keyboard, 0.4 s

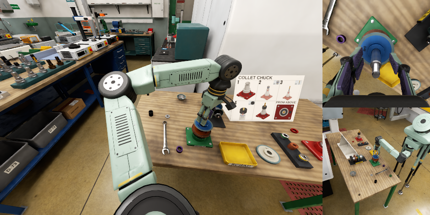R 218 384 362, 0 100 0, 82 -1 57, 57. Base. Head -7 41. Camera 555, 0 66 75, 100 0 0

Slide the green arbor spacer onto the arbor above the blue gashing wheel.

> a9 r69 w3 x3
